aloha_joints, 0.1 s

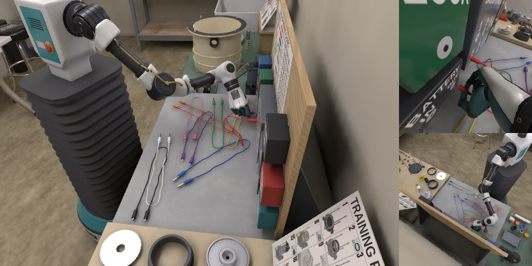R joints 13 38 66 -4 -91 141, 346 -667 826, 26 -33 -91, -81 -58 -2, 2, tips 21 35 106, 18 57 109, 7 46 62, -10 44 55, -22 42 51. Torso joints 379. Base. Camera -604 -1084 1583, 62 46 -64, 56 -83 -5
[0.221, 0.672, 1.151, -0.073, -1.591, 2.459, 0.02, 0.021, 0.035, 0.106, 0.018, 0.057, 0.109, 0.007, 0.046, 0.062, -0.010, 0.044, 0.055, -0.022, 0.042, 0.051, 0.379, 0.000, 0.000, 0.000]

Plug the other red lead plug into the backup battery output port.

[0.243, 0.660, 1.135, -0.090, -1.592, 2.452, 0.00, 0.020, 0.047, 0.100, 0.020, 0.047, 0.103, 0.007, 0.046, 0.062, -0.010, 0.043, 0.056, -0.022, 0.042, 0.051, 0.379, 0.000, 0.000, 0.000]
